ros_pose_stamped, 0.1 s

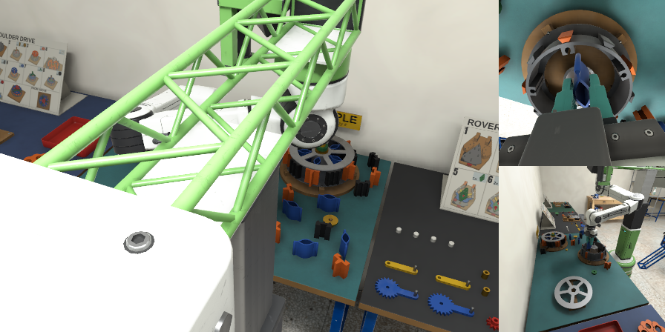R 532 348 147, 0 -1 -100, 60 -80 1, 22. Base. Camera -443 -203 984, 73 31 -60, 39 -92 0
pose: {position: {x: 0.5324, y: 0.3479, z: 0.1471}, orientation: {x: 0.949, y: 0.315, z: 0.000, w: 0.003}}
gripper: {position: 0.0221}
base: {forward: 0.0000, left: 0.0000, turn_left: 0.000}

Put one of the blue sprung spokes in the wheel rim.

pose: {position: {x: 0.5301, y: 0.3633, z: 0.1384}, orientation: {x: 0.948, y: 0.319, z: 0.001, w: -0.001}}
gripper: {position: 0.0103}
